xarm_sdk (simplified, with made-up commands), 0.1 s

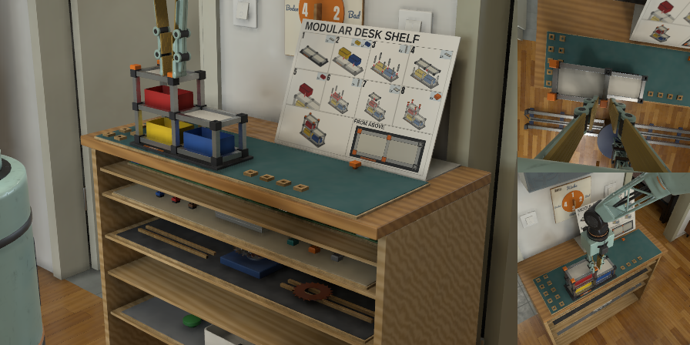R 697 267 215, 0 0 -100, 0 -100 0, 28. Camera -450 -1080 558, 69 65 -32, 69 -73 -1
arm.set_servo_cartesian([697.4, 267.5, 215.4, 179.9, 0.2, 0.2])
arm.set_gripper_position(135)

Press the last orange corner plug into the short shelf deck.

arm.set_servo_cartesian([699.6, 262.1, 228.4, 180.0, 0.1, 0.2])
